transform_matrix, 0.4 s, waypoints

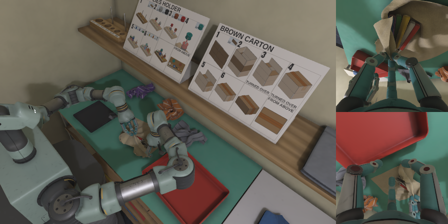R 495 -130 106, 0 0 -100, -50 86 0, 50, tips 0 -33 147, 29 16 147, -28 16 147. L 495 58 87, 3 -43 -90, 43 82 -38, 1, tips 0 6 149, 8 -5 149, -8 -6 149. Base. Camera 47 -579 1043, 53 46 -71, 70 -71 6
right matrix: -0.864 -0.504 0.000 0.495 -0.504 0.864 0.000 -0.130 0.000 0.000 -1.000 0.106; gripper: 0.050; thumb: 0.000 -0.033 0.147; index: 0.029 0.016 0.147; middle: -0.028 0.016 0.147
left matrix: -0.901 0.434 0.031 0.495 0.379 0.819 -0.431 0.058 -0.212 -0.376 -0.902 0.087; gripper: 0.001; thumb: 0.000 0.006 0.149; index: 0.008 -0.005 0.149; middle: -0.008 -0.006 0.149
base: 0.000 0.000 0.000

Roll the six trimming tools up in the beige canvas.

right matrix: -0.864 -0.504 -0.004 0.495 -0.504 0.864 -0.007 -0.131 0.007 -0.004 -1.000 0.106; gripper: 0.049; thumb: 0.000 -0.032 0.147; middle: -0.029 0.016 0.147
left gripper: 0.044; thumb: 0.000 -0.026 0.126; index: -0.028 0.016 0.115; middle: 0.028 0.016 0.116
base: -0.001 0.000 0.000
